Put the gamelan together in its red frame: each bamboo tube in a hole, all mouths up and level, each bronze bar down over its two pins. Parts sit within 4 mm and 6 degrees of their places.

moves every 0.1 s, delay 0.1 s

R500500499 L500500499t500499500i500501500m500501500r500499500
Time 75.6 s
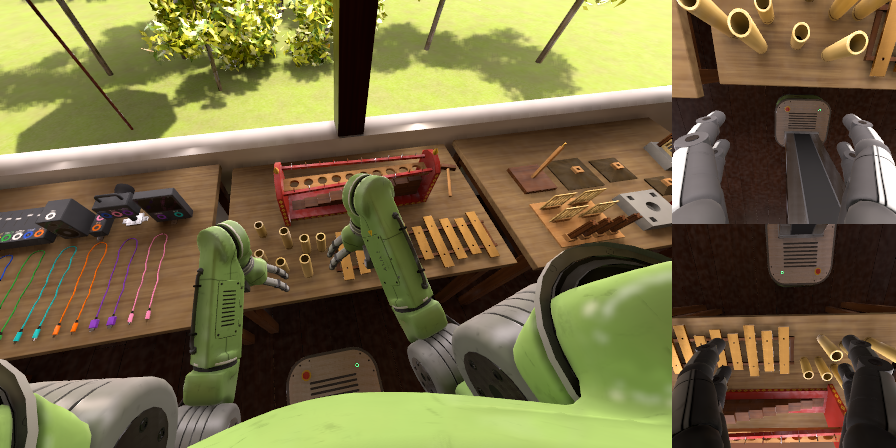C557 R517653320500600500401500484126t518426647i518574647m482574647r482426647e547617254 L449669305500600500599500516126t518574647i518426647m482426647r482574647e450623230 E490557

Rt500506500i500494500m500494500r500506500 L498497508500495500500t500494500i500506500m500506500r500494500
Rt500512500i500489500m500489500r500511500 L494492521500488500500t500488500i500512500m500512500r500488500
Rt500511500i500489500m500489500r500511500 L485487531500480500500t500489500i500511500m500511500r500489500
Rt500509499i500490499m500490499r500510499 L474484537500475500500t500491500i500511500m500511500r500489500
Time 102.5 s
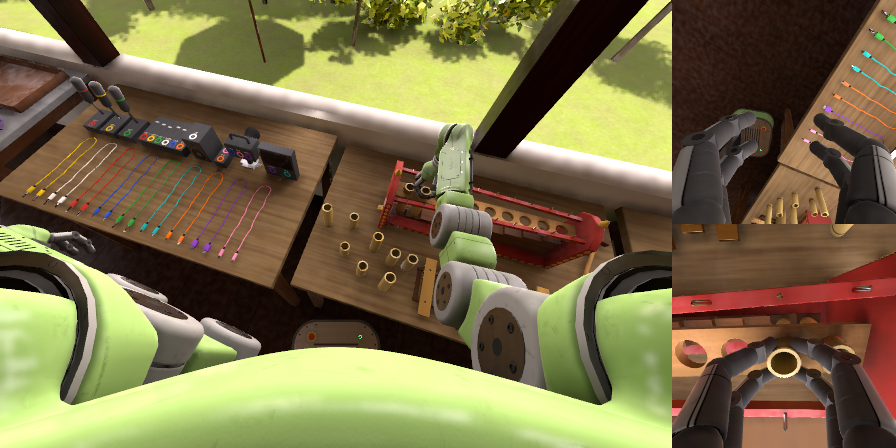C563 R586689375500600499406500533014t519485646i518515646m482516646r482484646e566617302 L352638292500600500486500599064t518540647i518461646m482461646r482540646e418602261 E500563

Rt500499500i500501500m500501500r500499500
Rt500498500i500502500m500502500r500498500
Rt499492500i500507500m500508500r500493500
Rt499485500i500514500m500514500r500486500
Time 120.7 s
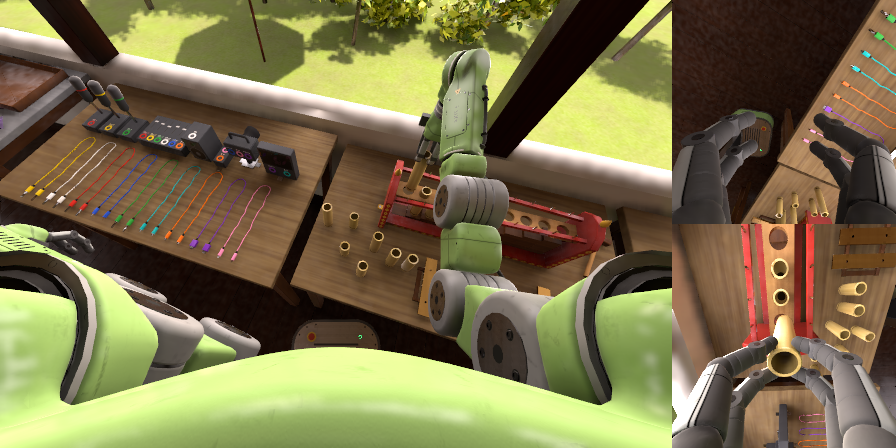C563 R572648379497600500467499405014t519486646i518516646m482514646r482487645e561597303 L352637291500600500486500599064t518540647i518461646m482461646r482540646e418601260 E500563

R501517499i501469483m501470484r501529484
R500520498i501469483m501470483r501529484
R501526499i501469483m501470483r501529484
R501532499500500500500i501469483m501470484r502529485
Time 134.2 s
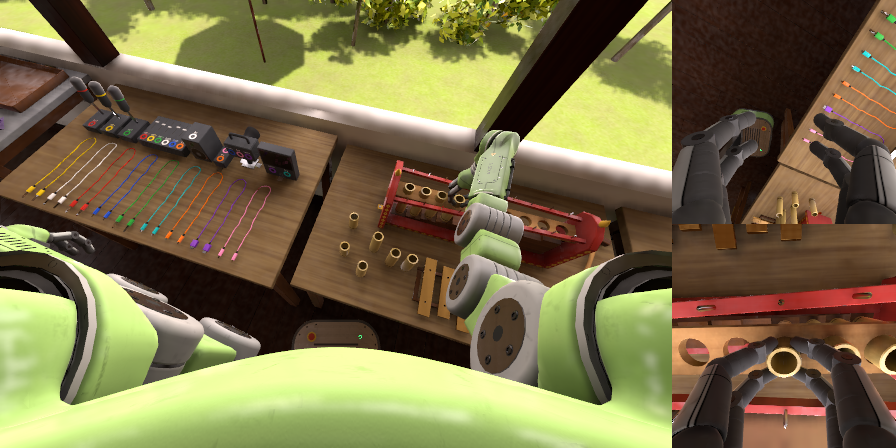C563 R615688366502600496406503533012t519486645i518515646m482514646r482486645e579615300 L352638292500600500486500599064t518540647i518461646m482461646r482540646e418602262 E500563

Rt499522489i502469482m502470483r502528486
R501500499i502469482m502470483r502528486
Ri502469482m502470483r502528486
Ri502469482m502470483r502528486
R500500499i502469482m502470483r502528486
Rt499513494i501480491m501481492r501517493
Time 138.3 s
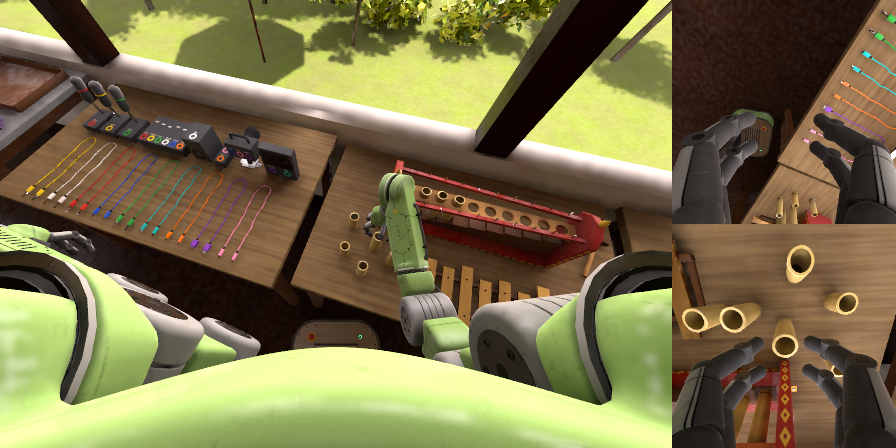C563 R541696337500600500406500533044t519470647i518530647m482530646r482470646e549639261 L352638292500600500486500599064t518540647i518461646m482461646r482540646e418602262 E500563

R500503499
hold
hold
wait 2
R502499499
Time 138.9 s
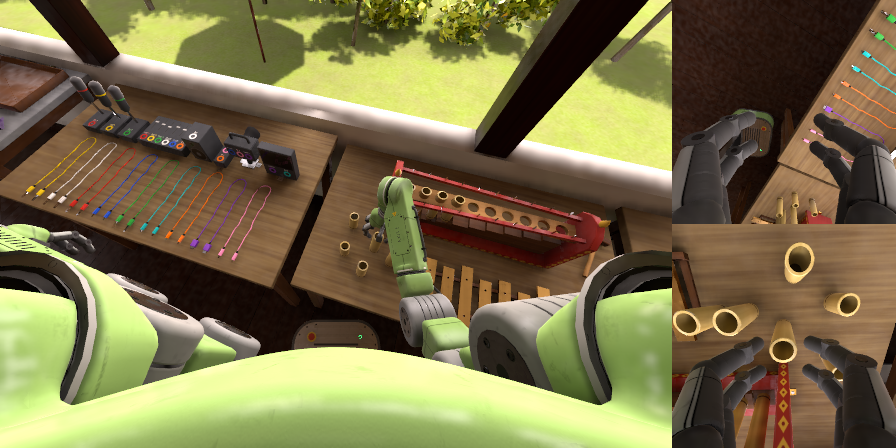C563 R541696337500600500406500533044t519470647i518530647m482530646r482470646e549639261 L352638292500600500486500599064t518540647i518461646m482461646r482540646e418602262 E500563

hold
hold
R501508499t500502500i500498500m500499500r500501500
R501516499t500506500i500495500m500496500r500504500
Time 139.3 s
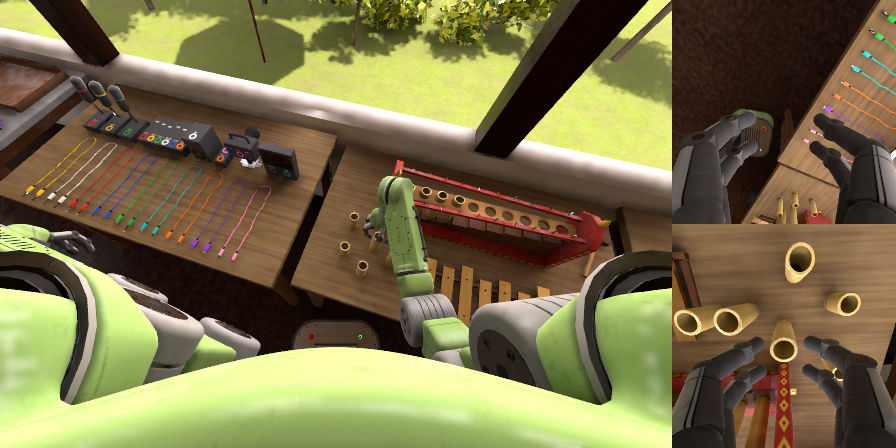C563 R541698337500600500406500533043t519471647i518530647m482529646r482470646e549639260 L352638292500600500486500599064t518540647i518461646m482461646r482540646e418602262 E500563

R501518500i500495500
R501514500t500506500i500495500m500496500r500504500
R501508499t500506500i500495500m500496501r500504501
Rt500506500i500495500m500496501r500504501
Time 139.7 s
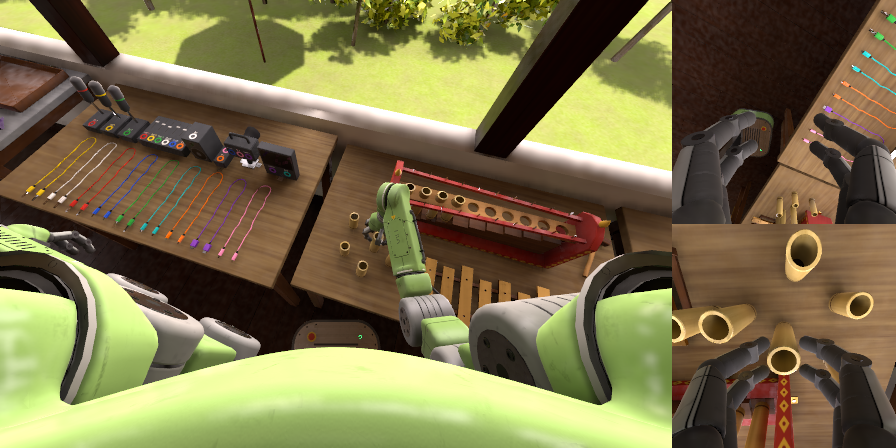C563 R541704337500600500406500533029t519479647i518524647m482525646r482475646e549640260 L352638292500600500486500599064t518540647i518461646m482461646r482540646e418602261 E500563

Rt500506500i500495500m500495500r500505500
Rt500506500i500495500m500494500r500506500
Rt500506500i500495500m500494500r500506500
Rt500503500i500495500m500494500r500505500
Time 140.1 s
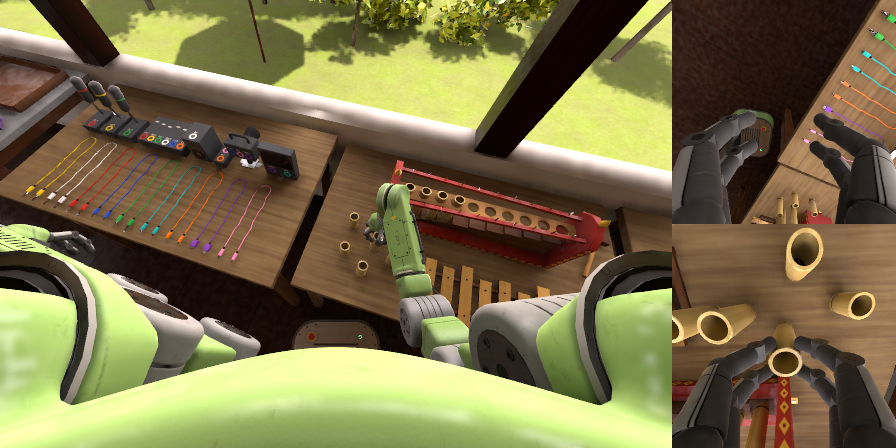C563 R541704337500600500406500533017t519486647i518518647m482519647r482481647e549640260 L352638292500600500486500599064t518540647i518461646m482461646r482540646e418602262 E500563

Rt500500499i500499500m500500499r500506500
R502498499r500503499
R506488500t500512496i500487495m500485495r500513495
R511475501t500520492i500474488m500472488r500523489
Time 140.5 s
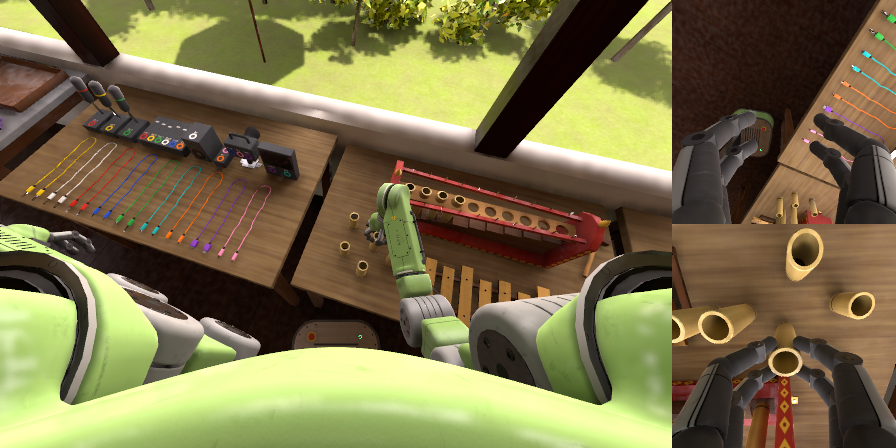C563 R542702337500600500406500533014t519487646i518517647m482519647r482485647e550640260 L352638292500600500486500599064t518540647i518461646m482461646r482540646e418602261 E500563

R521465501i500474488m500473488r500523489
R529459502t499518491i500474487m500473488r500524488
R535458502t498520490i500471485m500471486r500527486
R538460503t498522488i500469483m500469484r500529484
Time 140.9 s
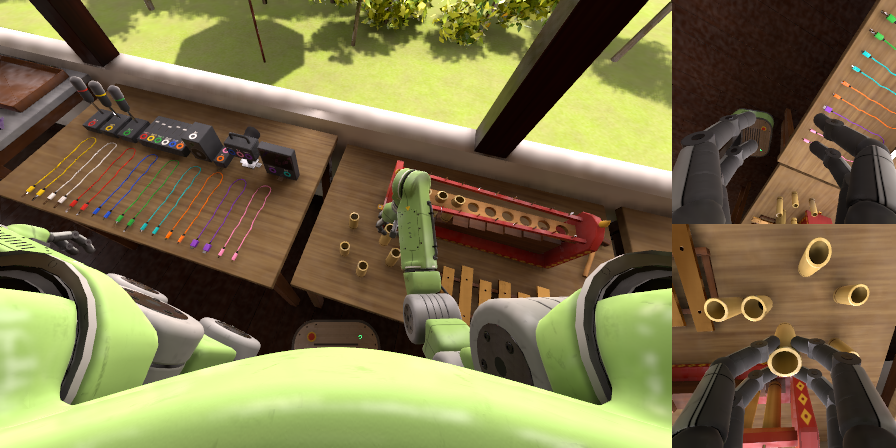C563 R553685338499600501406499533011t520489646i518515646m482516646r482486646e552636262 L352638292500600500486500599064t518540647i518461646m482461646r482540646e418602262 E500563

R539462503t498523488i500467482m500467483r500531483
R540462504
R541463503
R542464503
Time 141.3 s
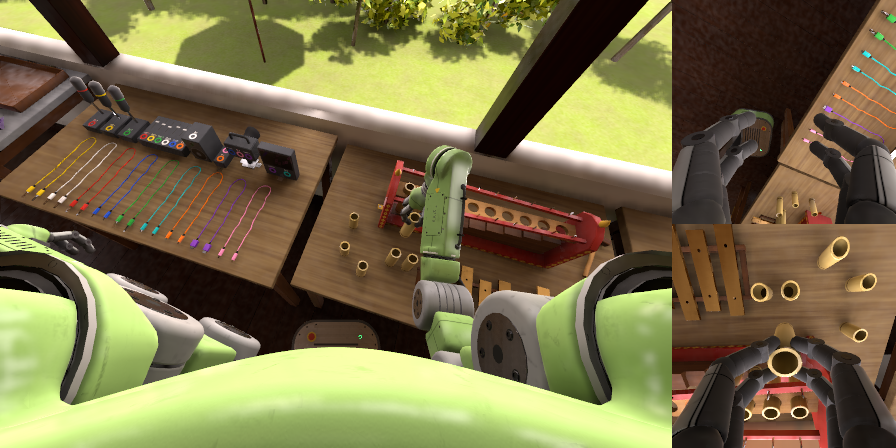C563 R570669340499600500406499533010t520489646i518515646m482516646r482486646e556628267 L352638292500600500486500599064t518540647i518461646m482461646r482540646e418602261 E500563

R543466503
R544466504
R545469504
R547471503
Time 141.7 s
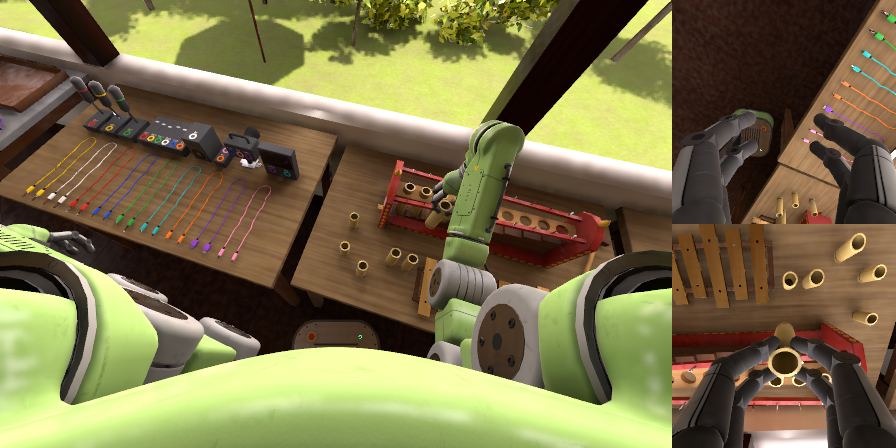C563 R589655341499600500406499533010t520489646i518515646m482516646r482486646e563617274 L352638292500600500486500599064t518540647i518461646m482461646r482540646e418602262 E500563

R549475503500500499500
R550479504
R550486504
R549493504
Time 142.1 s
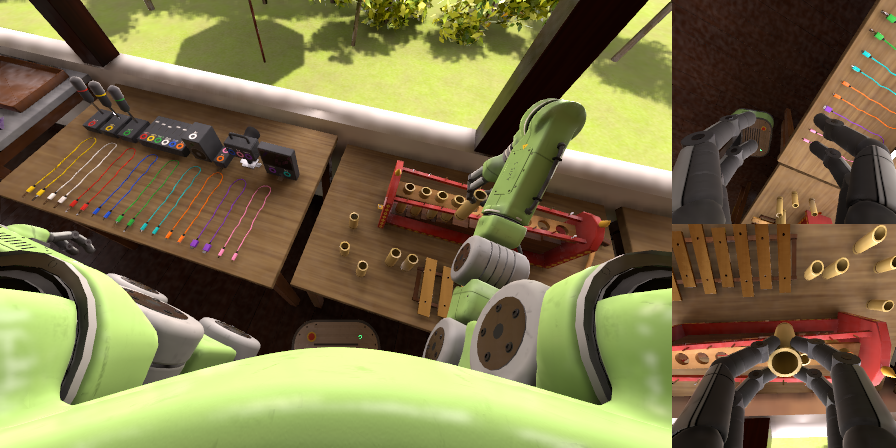C563 R610646343499600500406500533010t520489646i518515646m482516646r482486646e573608281 L352638292500600500486500599064t518540647i518461646m482461646r482540646e418602261 E500563

R539500503
R528503501
R514503500
hold
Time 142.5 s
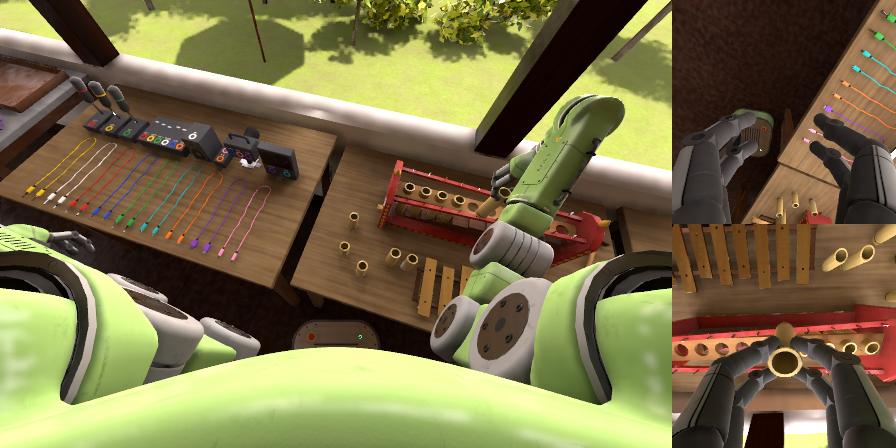C563 R623647344499600500406500533010t520489646i518515646m482516646r482486646e580607284 L352637292500600500486500599064t518540647i518461646m482461646r482540646e417602261 E500563

hold
hold
hold
hold
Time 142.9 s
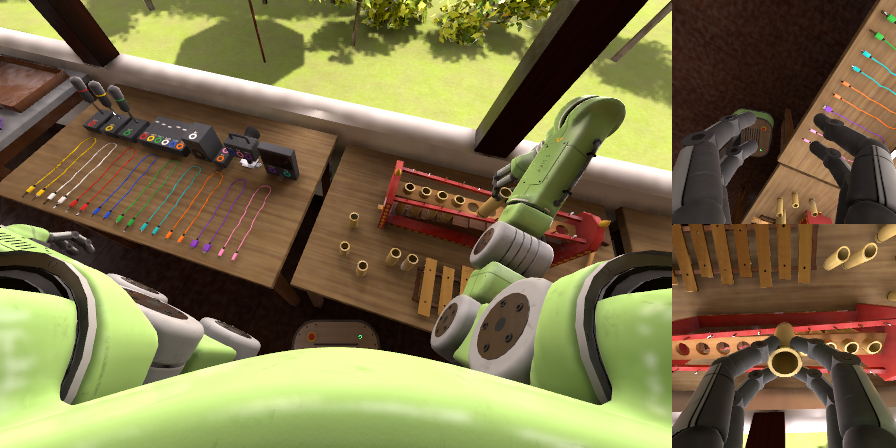C563 R623647344500600500406500533010t520489646i518515646m482516646r482486646e580607284 L352638292500600500486500599064t518540647i518461646m482461646r482540646e418602261 E500563

R500500499
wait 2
R504499514e506491513
R510501529499500500500
R512510536499500500500
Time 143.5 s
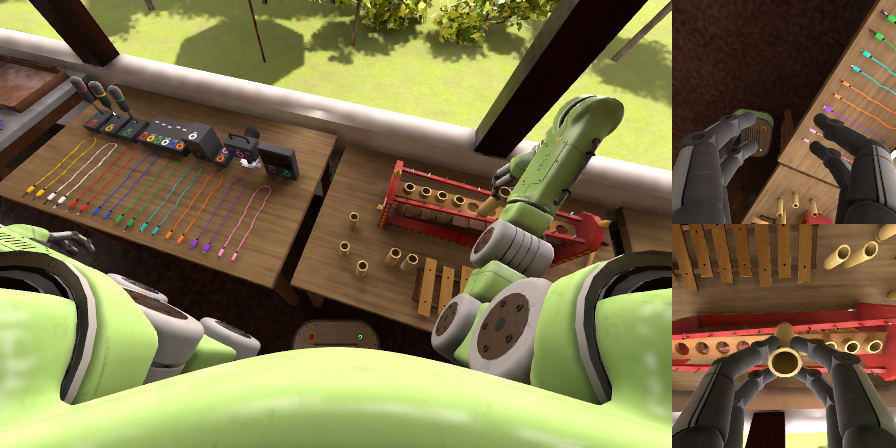C563 R624647348500600500406500533010t520489646i518515646m482516646r482486646e583605290 L352638292500600500486500599064t518540647i518461646m482461646r482540646e418602262 E500563

R512522534499500500500
R508530522
R504533510
R501527501i501467482m501468483r501530483
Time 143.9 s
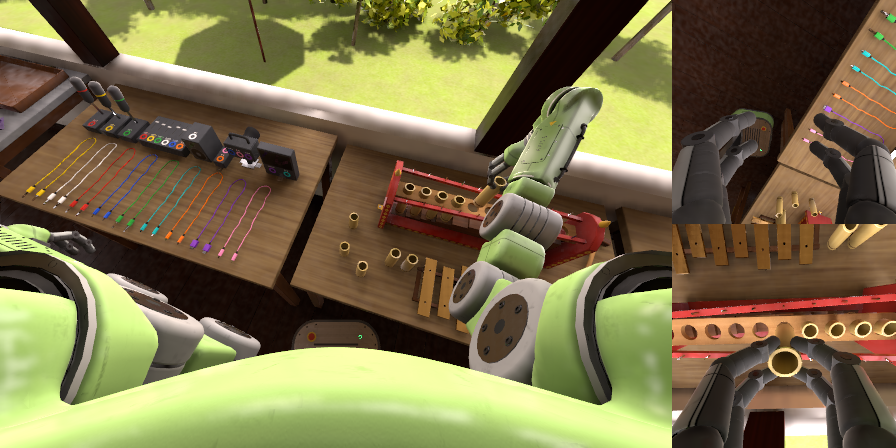C563 R628657359499600497406500533010t520489646i518515646m482516646r482486646e586606297 L352638292500600500486500599064t518540647i518461646m482461646r482540646e417602260 E500563

R499518498i501467482m501468483r501530483
R499518498i501467482m501468483r501530483
R500523499i501467482m501468483r501530483
R500528500i501467482m501468483r501530484
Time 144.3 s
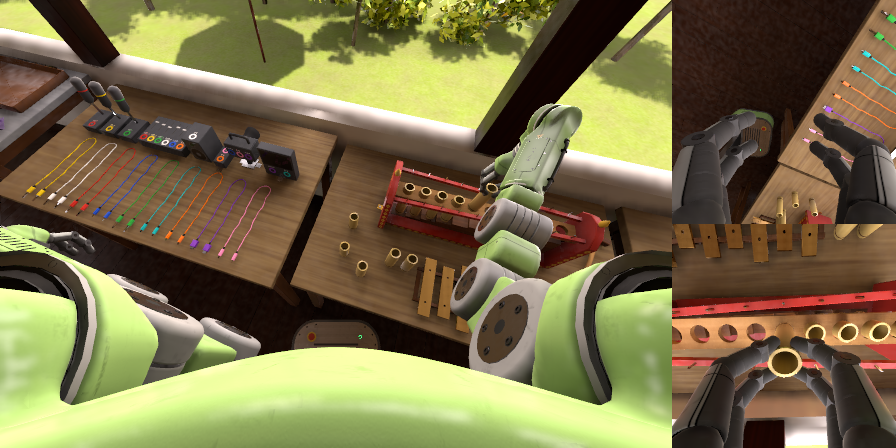C563 R629667360500600498406500533010t520489646i518515646m482516646r482486646e586610298 L352638292500600500486500599064t518540647i518461646m482461646r482540646e418602262 E500563

R500531500i501467481m501468483r501530483
R500532499i501467481m501468483r501530483
R500532498i501467481m501468483r501530483
R500527498i501467481m501468483r501530483
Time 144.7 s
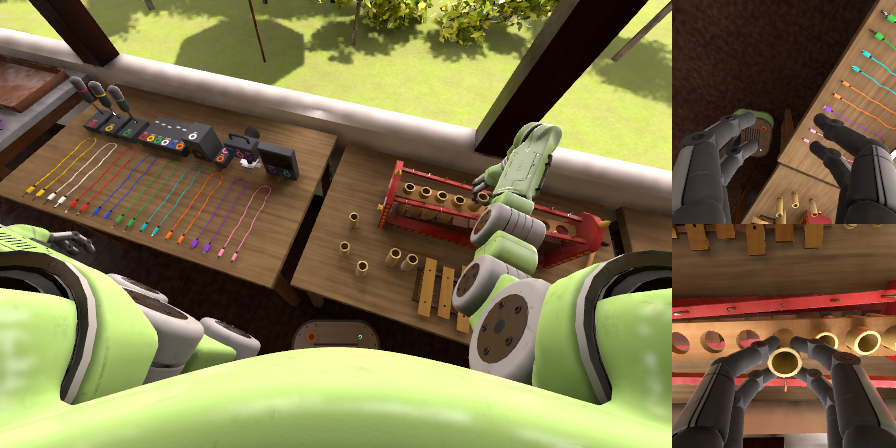C563 R628681360499600497406500533010t520489646i518515646m482516646r482486646e586614297 L352638292500600500486500599064t518540647i518461646m482461646r482540646e417602261 E500563

R500521498i501467481m502468483r502530483
R500511499i502467481m502468483r502530483
Ri502467481m502468483r502530483
Ri502468482m502468483r502530484
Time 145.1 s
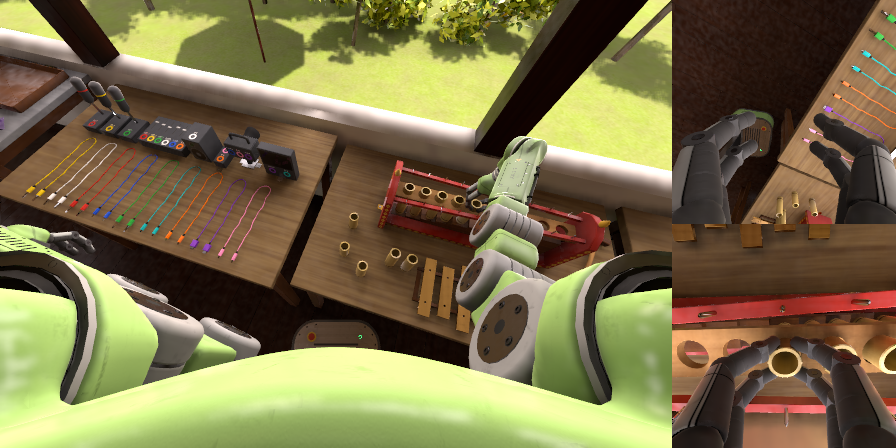C563 R629688360500600498406500533010t520489646i518515646m482516646r482486646e587614298 L352638292500600500486500599064t518540647i518461646m482461646r482540646e418602261 E500563

Ri502468482m502468483r502530484
Rt498517492i501475488m501475489r501523489
Rt499506498i500491497m500491497r500508497
Rt500499500i500501500m500501500r500499500
Rt500499500m500501500r500499500
Rt500499500i500501500m500501500r500499500
Rt500498500i500501500m500502500r500499500
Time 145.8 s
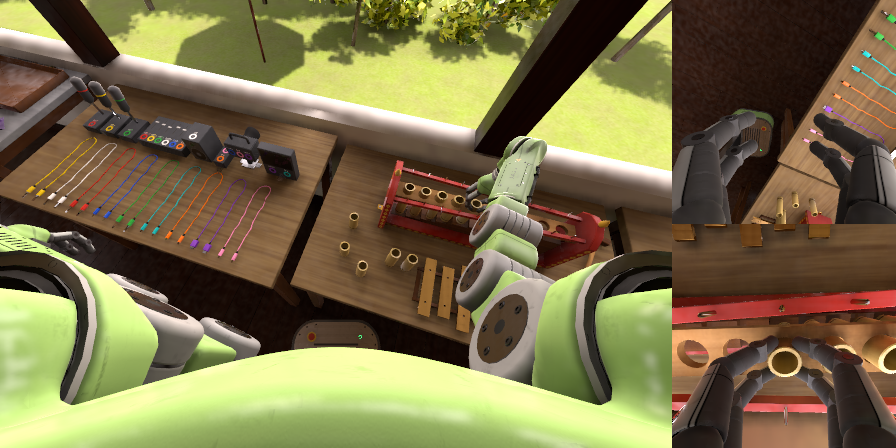C563 R629688361500600498406500533015t520486647i518517646m482518647r482484646e587614298 L352638292500600500486500599064t518540647i518461646m482461646r482540646e418602261 E500563

Rt499493500i500505500m500505500r500495500
Rt499486500i500512500m500512500r500488500
Rt499485500i500515500m500513500r500485500
Rt499491500i500508500m500507500r500491500
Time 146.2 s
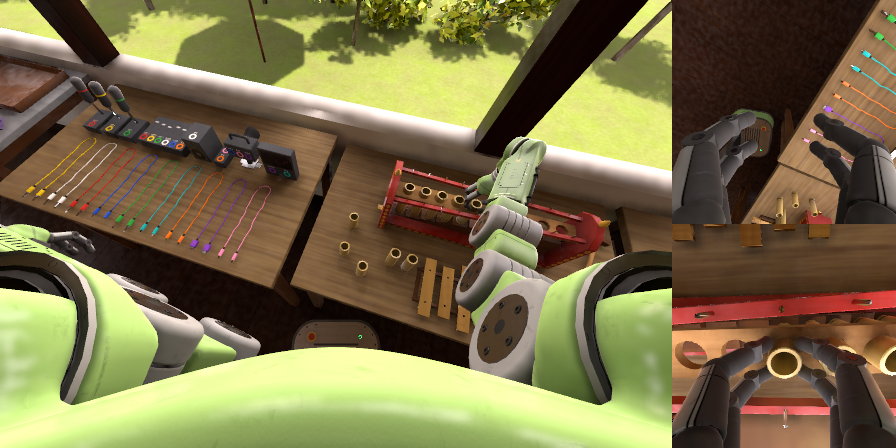C563 R628689360500600498406500533034t519475647i518525647m482526647r482476646e586615298 L352638292500600500486500599064t518540647i518461646m482461646r482540646e418602261 E500563

R500499499r500497500
Ri500501500
hold
R500498499
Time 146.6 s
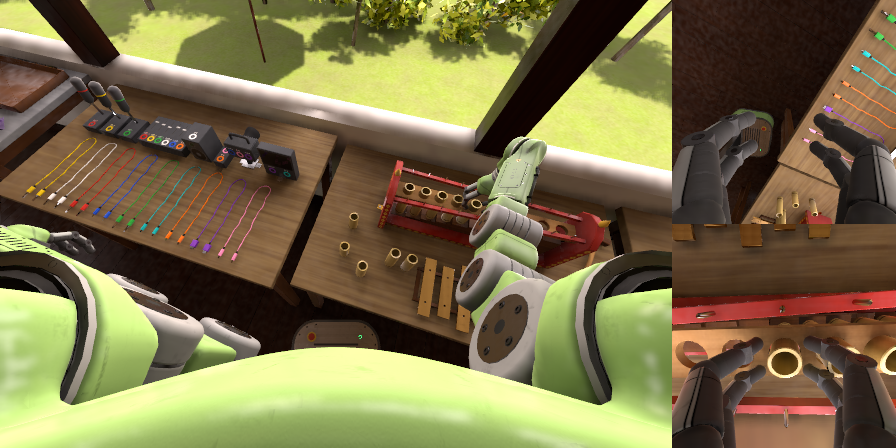C563 R629689360500600498406500533044t518470647i518530646m482530647r482470646e587614298 L352638292500600500486500599064t518540647i518461646m482461646r482540646e418602261 E500563

R500497499
R501495499
R501492498
R499482497
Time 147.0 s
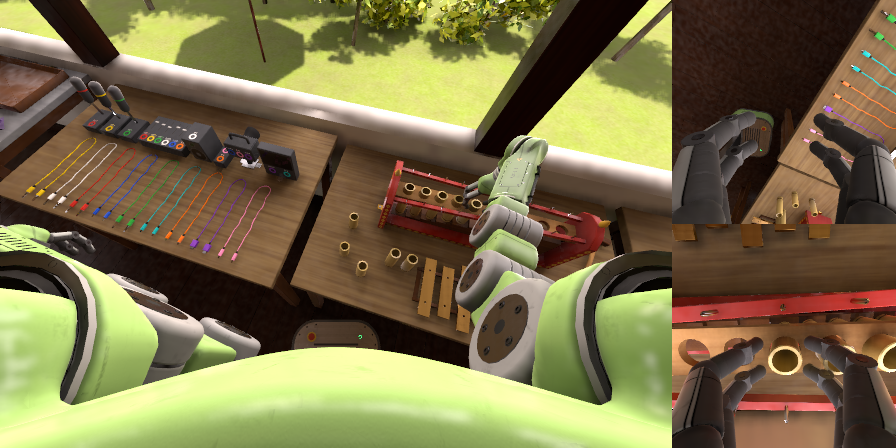C563 R629687360500600498406500533045t518470647i518530646m482530647r482470646e587614297 L352638292500600500486500599064t518540647i518461646m482461646r482540646e418602261 E500563

R495473496i500499500
R487467492
R477467486
R467477481
